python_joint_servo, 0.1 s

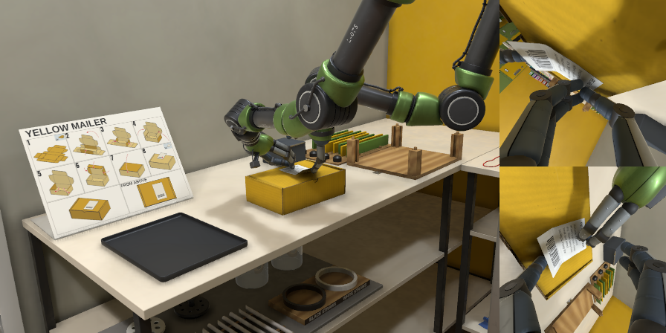R joints -35 10 98 -9 -108 44, 539 -12 941, 68 -22 -70, 71 -6 70, 108, tips 0 -62 146, 12 63 147, -12 63 147. L joints -8 27 58 36 -64 -156, 602 -17 894, -35 -73 -58, 87 -2 -49, 0, tips 0 4 144, 12 -8 146, -12 -4 146. Torso joints 703. Base. Camera -402 1020 1306, 72 -63 -28, -67 -74 -5
right.servo_j([-0.615, 0.166, 1.709, -0.149, -1.893, 0.764])
right.gripper.move(0.108)
right.move_thumb(0.000, -0.062, 0.146)
right.move_index(0.012, 0.063, 0.147)
right.move_middle(-0.012, 0.063, 0.147)
left.servo_j([-0.135, 0.475, 1.005, 0.631, -1.120, -2.715])
left.gripper.move(0.000)
left.move_thumb(0.000, 0.004, 0.144)
left.move_index(0.012, -0.008, 0.146)
left.move_middle(-0.012, -0.004, 0.146)
torso.move(0.703)
base.move(0.000, 0.000, 0.000)

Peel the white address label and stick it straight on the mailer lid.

right.servo_j([-0.627, 0.150, 1.729, -0.153, -1.893, 0.774])
right.gripper.move(0.107)
right.move_thumb(0.000, -0.061, 0.146)
left.servo_j([-0.138, 0.466, 0.999, 0.631, -1.107, -2.722])
left.move_index(0.012, -0.003, 0.145)
left.move_middle(-0.012, -0.003, 0.146)
